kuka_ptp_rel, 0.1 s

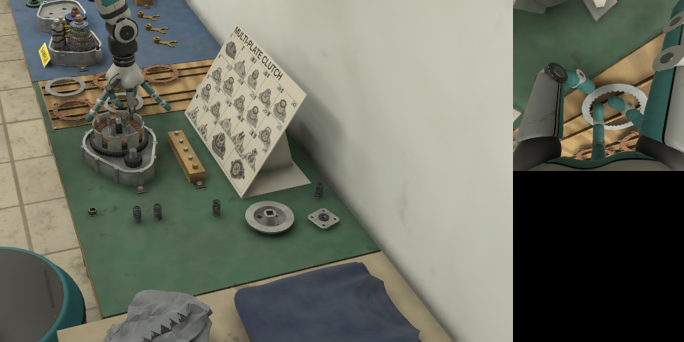R joints -7 40 120 0 20 -82, 492 57 817, 0 0 -100, 0 100 0, 28, tips 0 -22 132, 113 -37 129, 13 18 133, -13 18 133, -109 -36 132. Torso joints 724. Base. Camera 136 -1661 1859, 33 74 -58, 93 -37 6

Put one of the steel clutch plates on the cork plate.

PTP_REL {A1 0.02, A2 0.36, A3 -0.10, A4 0.01, A5 -0.27, A6 -0.02}
GRIP(28.5)
